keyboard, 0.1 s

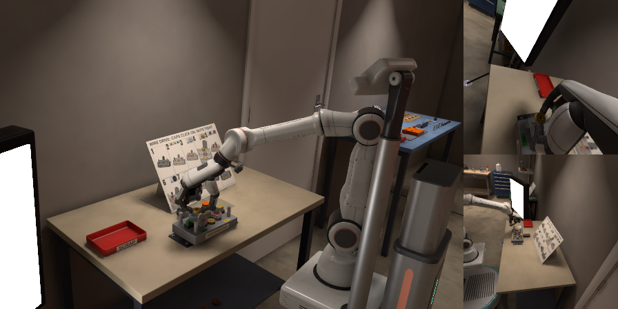R -80 680 1281, -1 100 0, -99 -1 -13, 11, tips 25 43 154, 25 88 157, 9 64 90, -15 61 80, -31 59 73. Base. Camera 794, 2 34 94, 100 -6 0

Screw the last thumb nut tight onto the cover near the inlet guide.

> x11 thumb 0 -2 1 index 0 2 1
